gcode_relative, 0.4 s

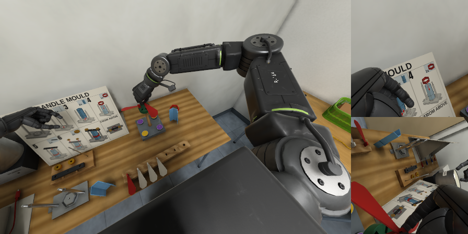R 522 -77 255, 38 4 -92, -25 97 -6, 0, tips 12 32 104, 14 46 106, 6 37 55, -9 34 49, -18 34 45. L 536 243 293, -6 -57 -82, -98 21 -7, 16, tips 13 -19 105, 13 -60 106, 5 -36 62, -9 -33 56, -18 -33 50. Base. Head -27 54. Camera 119 -33 652, 52 -27 -81, -46 -89 0

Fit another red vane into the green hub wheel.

T1 G91 G1 X0.9 Y-1.3 Z-10.9 A3.4 B1.4 C0.1 S0.0
T2 G91 G1 X-0.1 Y-0.3 Z0.1 A0.0 B0.0 C0.0 S16.1
